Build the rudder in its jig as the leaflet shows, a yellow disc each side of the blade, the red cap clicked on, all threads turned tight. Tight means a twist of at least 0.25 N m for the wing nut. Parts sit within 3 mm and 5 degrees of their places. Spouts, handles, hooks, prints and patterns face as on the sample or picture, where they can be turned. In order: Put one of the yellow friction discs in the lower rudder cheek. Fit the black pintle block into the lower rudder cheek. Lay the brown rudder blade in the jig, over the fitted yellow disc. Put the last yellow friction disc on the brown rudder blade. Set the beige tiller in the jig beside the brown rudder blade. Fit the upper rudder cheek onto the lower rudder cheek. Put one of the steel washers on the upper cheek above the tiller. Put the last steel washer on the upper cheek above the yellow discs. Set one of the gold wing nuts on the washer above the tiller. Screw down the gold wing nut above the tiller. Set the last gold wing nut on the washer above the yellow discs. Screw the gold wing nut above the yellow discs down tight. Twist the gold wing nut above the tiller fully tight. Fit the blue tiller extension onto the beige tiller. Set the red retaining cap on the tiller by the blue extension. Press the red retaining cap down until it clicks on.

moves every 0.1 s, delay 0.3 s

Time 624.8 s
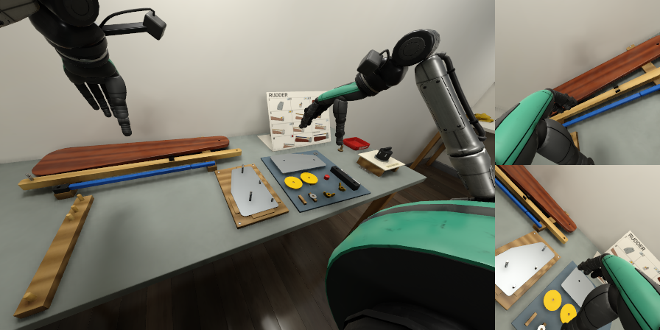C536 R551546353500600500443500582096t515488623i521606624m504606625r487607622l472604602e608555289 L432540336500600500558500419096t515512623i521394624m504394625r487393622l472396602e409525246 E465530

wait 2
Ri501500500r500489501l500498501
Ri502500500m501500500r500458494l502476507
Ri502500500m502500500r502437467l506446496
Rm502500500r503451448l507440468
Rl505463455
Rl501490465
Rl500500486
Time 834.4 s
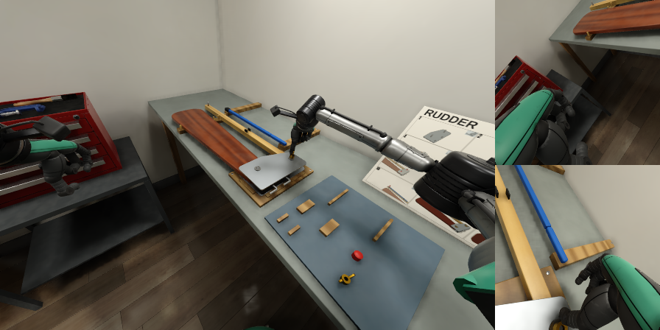C540 R548593388500600500529500596027t521518624i515576626m507544574r490540566l479539560e594551297 L404574316500600500527500404028t516483607i516424608m506457574r490460566l478461560e373538216 E485533

R502501485t493497500e510497492
R497501485t494494501e508495494
R492501488t496492501
R489500491t499491501
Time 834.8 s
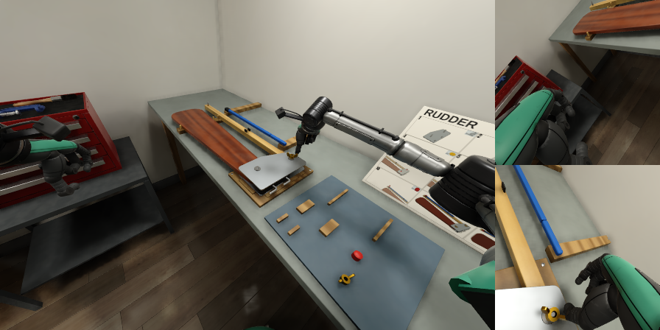C540 R551593384500600501529500596020t517525624i515576626m507544574r490540566l479539560e598551293 L404574316500600500527500404028t516483607i516424608m506457574r490460566l478461560e373538215 E485533

R486500495t501492500
R485500500t503493500
R486500504t504494500
R487500507t505496501
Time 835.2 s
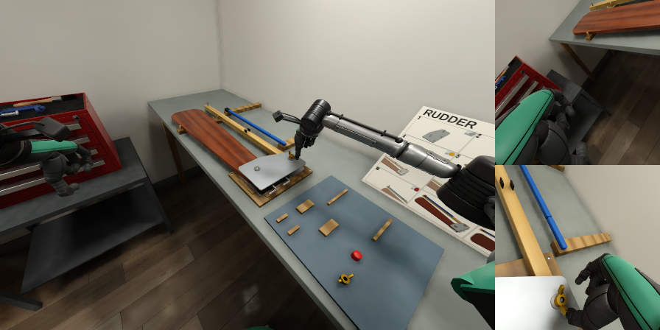C540 R547594379500600500529500596025t510520624i515576626m507544574r490540566l479539560e600550292 L404574316500600500527500404028t516483607i516424608m506457574r490460566l478461560e373538216 E485533

R491499511t506497501
R495499513t506499501
R499500514t506502500
R503500514t506504500
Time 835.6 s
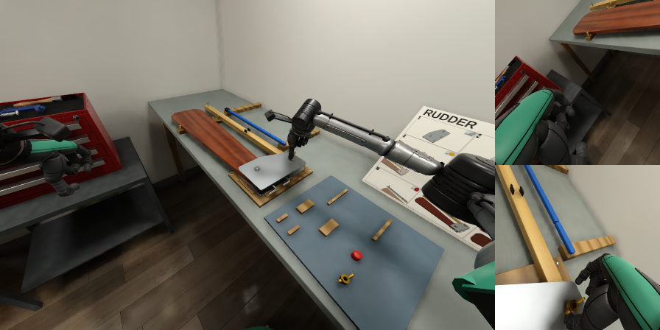C540 R542594381500600500529500596032t511513624i515576626m507544574r490540566l479539560e596551295 L404574316500600500527500404028t516483607i516424608m506457574r490460566l478461560e373538216 E485533

R507500512t505506500
R511499510t503508500
R514499506t501510500
R516500502t499511499
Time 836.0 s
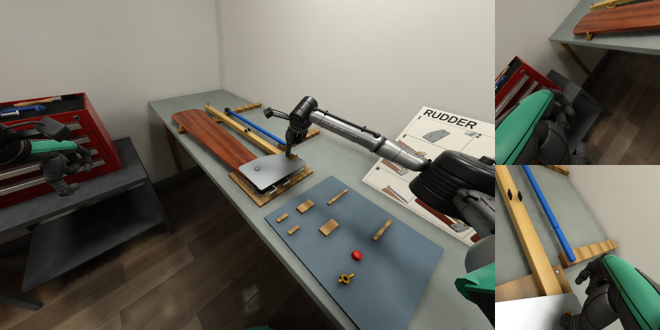C540 R542594387500600500528500596035t516510625i515576626m507544574r490540566l479539560e592551298 L404574316500600500527500404028t516483607i516424608m506457574r490460566l478461560e373538216 E485533

R516500497t497511499
R514500493t496508499
R512500490t494505499
R509500487t493501500
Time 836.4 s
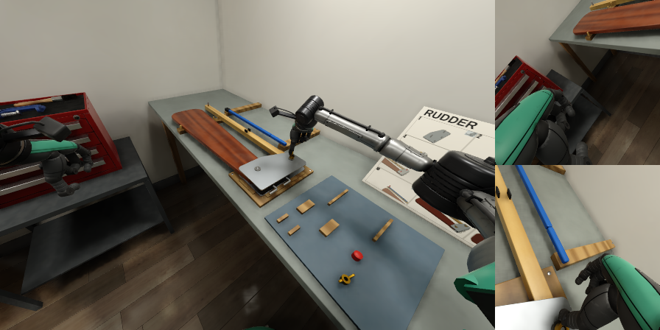C540 R547594389500600500529500596028t521517625i515576626m507544574r490540566l479539560e593551297 L404574316500600500527500404028t516483607i516424608m506457574r490460566l478461560e373538216 E485533

R504501485t493498500
R499501485t494495501
R499501490t496493501
Rt498492501
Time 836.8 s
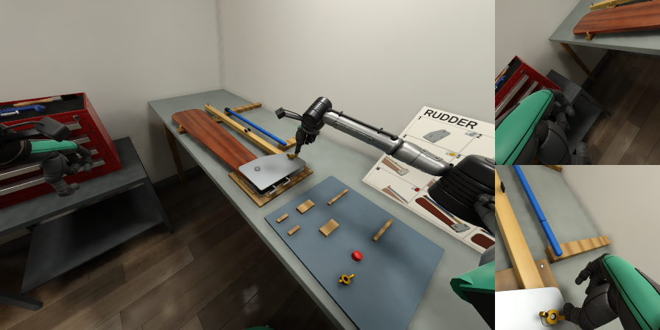C540 R551593384500600501529500596020t517525623i515576626m507544574r490540566l479539560e598551294 L404574316500600500527500404028t516483607i516424608m506457574r490460566l478461560e373538215 E485533

R499500499t500492500
Rt501493500
Rt502493500
Rt503494501
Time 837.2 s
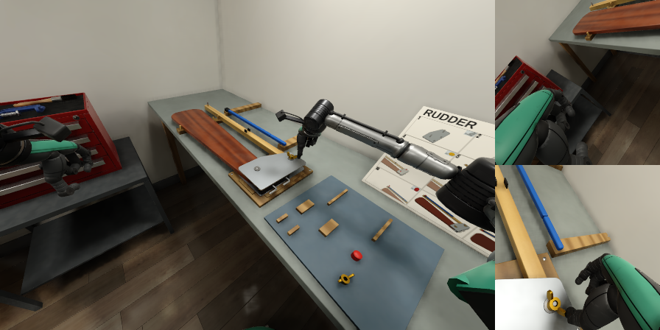C540 R551594381500600500529500596024t511521624i515576626m507544574r490540566l479539560e600551292 L404574316500600500527500404028t516483607i516424608m506457574r490460566l478461560e373538216 E485533

Rt504495501
hold
Rt504498500
Rt504499500
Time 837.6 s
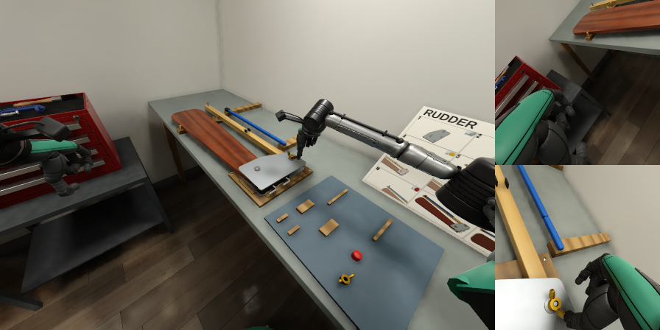C540 R551594381500600500529500596029t512516624i515576626m507544574r490540566l479539560e600551292 L404574316500600500527500404028t516483607i516424608m506457574r490460566l478461560e373538216 E485533

Rt504500500
R497500498
R492500494t504501500
R488499493
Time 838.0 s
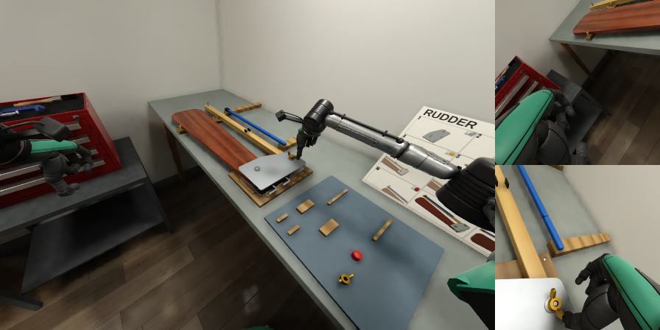C540 R551594381500600500529500596030t514515624i515576626m507544574r490540566l479539560e600551292 L404574316500600500527500404028t516483607i516424608m506457574r490460566l478461560e373538216 E485533

R486499496
R486500500
R486500504
R488500508e489498509
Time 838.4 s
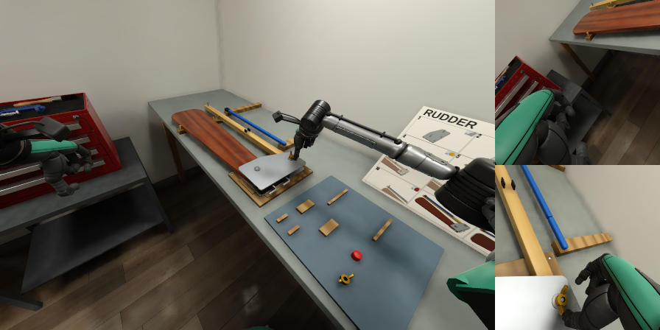C540 R547594379500600500528500596028t515517624i515576626m507544574r490540566l479539560e600551292 L404574316500600500527500404028t516483607i516424608m506457574r490460566l478461560e373538216 E485533

R490500511t503500501
R495499514
R499500514
R504499514t503505500
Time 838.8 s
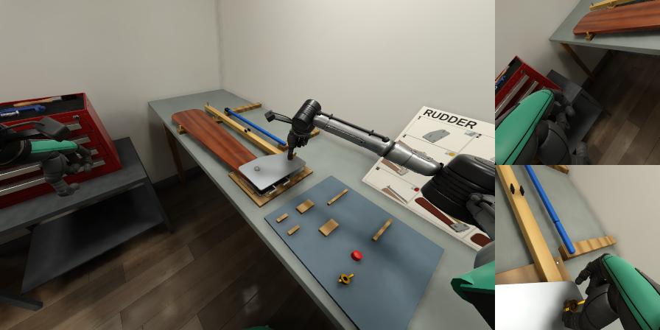C540 R542594381500600500529500596030t515515624i515576626m507544574r490540566l479539560e596551295 L404574316500600500527500404028t516483607i516424608m506457574r490460566l478461560e373538216 E485533

R508500512
R512500509t502507499
R514500505t500508499
R516500501t498509499
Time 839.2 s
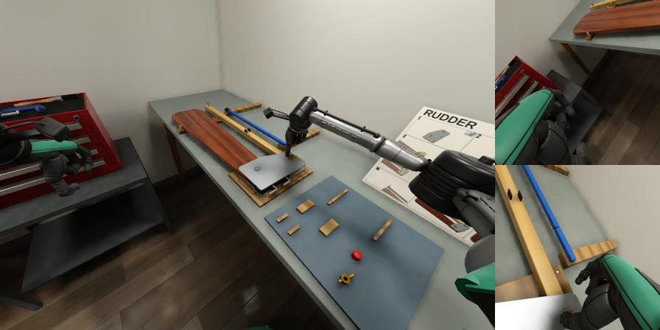C540 R542594387500600500529500596033t517512625i515576626m507544574r490540566l479539560e592551298 L404574316500600500527500404028t516483607i516424608m506457574r490460566l478461560e373538216 E485533

R516499497
R514499493t495506499
R511500489t494503499
R507501486t493500500
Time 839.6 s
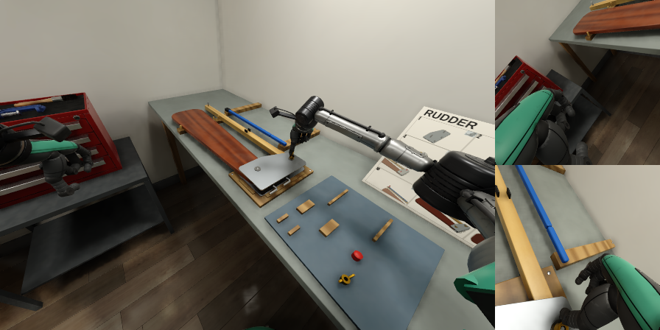C540 R547594389500600500529500596028t520516625i515576626m507544574r490540566l479539560e593551297 L404574316500600500527500404028t516483607i516424608m506457574r490460566l478461560e373538216 E485533

R503501485t494497500
R498501486t495495501
R493501487t497493501
R490500490t499492501
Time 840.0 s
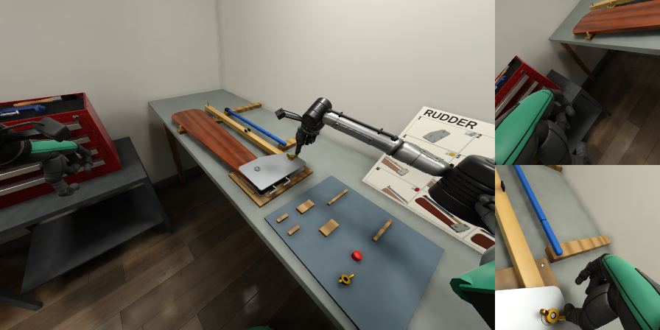C540 R551594384500600500529500596020t516525623i515576626m507544574r490540566l479539560e598551294 L404574316500600500527500404028t516483607i516424608m506457574r490460566l478461560e373538216 E485533

R487500494t501492501
R485500498t502492500
R485500501t503493500
R487500506t504495500
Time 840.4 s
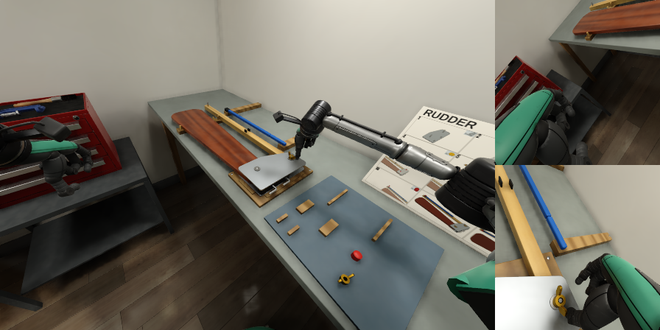C540 R549594380500600500529500596024t511521624i515576626m507544574r490540566l479539560e600551292 L404574316500600500527500404028t516483607i516424608m506457574r490460566l478461560e373538216 E485533

R490499510t505497500
R495499512t506499501
R499499513t506501501
R500499510t506503501
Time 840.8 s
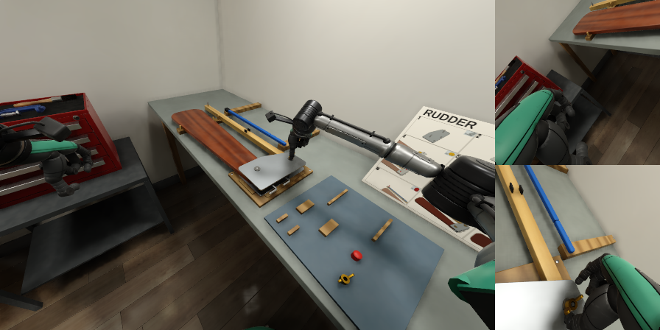C540 R543594381500600500529500596031t511514624i515576626m507544574r490540566l479539560e596552295 L404574316500600500527500404028t516483607i516424608m506457574r490460566l478461560e373538216 E485533

R500500505t505506500
Rt505508500
Rt504509500
Rt503510499
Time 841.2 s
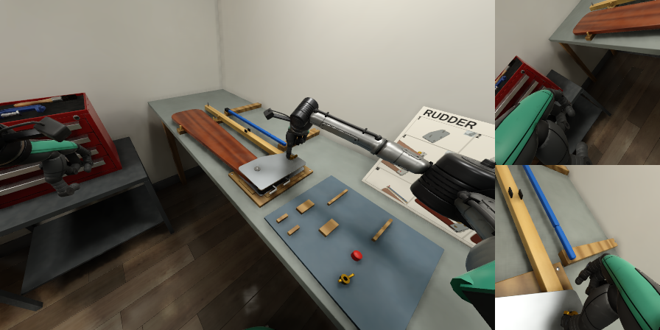C540 R542594385500600500528500596035t515510625i515576626m507544574r490540566l479539560e593552297 L404574316500600500527500404028t516483607i516424608m506457574r490460566l478461560e373538216 E485533

Rt502509499
Rt501509499
hold
Rt500507499
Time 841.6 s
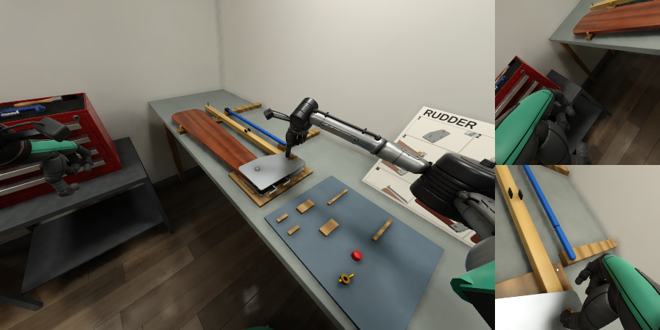C540 R542594385500600500528500596030t517515625i515576626m507544574r490540566l479539560e593552297 L404574316500600500527500404028t516483607i516424608m506457574r490460566l478461560e373538216 E485533

hold
R501499501t499506499
R502499504e499496502
R505499508t498505500
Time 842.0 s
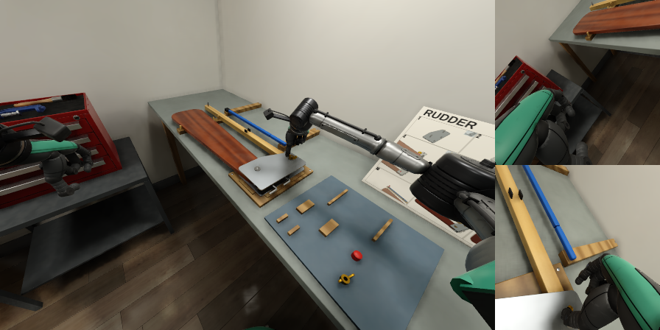C540 R542594385500600500528500596028t517517624i515576626m507544574r490540566l479539560e593552297 L404574316500600500527500404028t516483607i516424608m506457574r490460566l478461560e373538216 E485533

R508499509
R511499508t498505500
R512500504t498504499
R513500501
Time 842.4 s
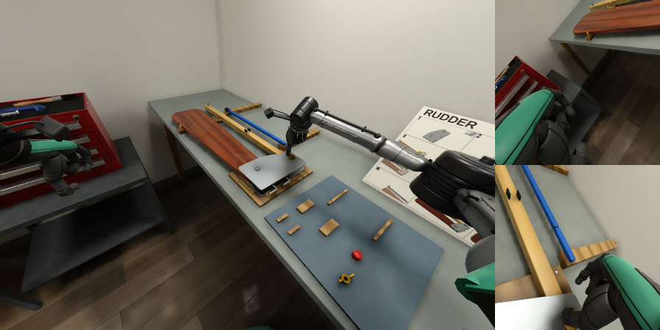C540 R542594387500600500528500596027t517518624i515576626m507544574r490540566l479539560e592551298 L404574316500600500527500404028t516483607i516424608m506457574r490460566l478461560e373538216 E485533

R510499499t497502499
hold
R503500500t495500500
Rt494499500
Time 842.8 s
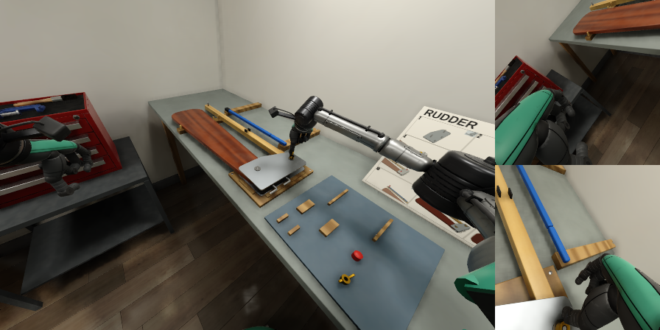C540 R546594388500600500529500596025t518520624i515576626m507544574r490540566l479539560e593551297 L404574316500600500527500404028t516483607i516424608m506457574r490460566l478461560e373538216 E485533

Rt494499500
R505500499t494499500
R508500497t494498500
R510500496t493498500
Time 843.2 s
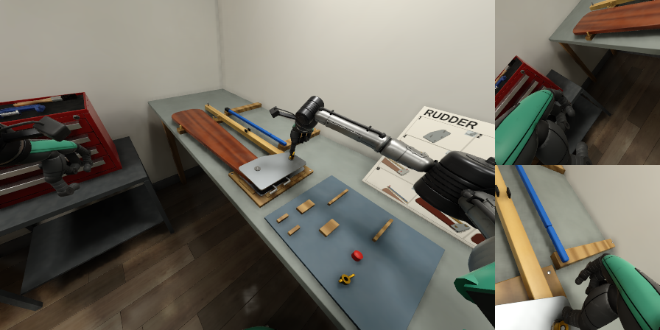C540 R547594388500600500529500596025t517520624i515576626m507544574r490540566l479539560e594551297 L404574316500600500527500404028t516483607i516424608m506457574r490460566l478461560e373538216 E485533

R509500495
R507500496t492497500
hold
Rt491496500
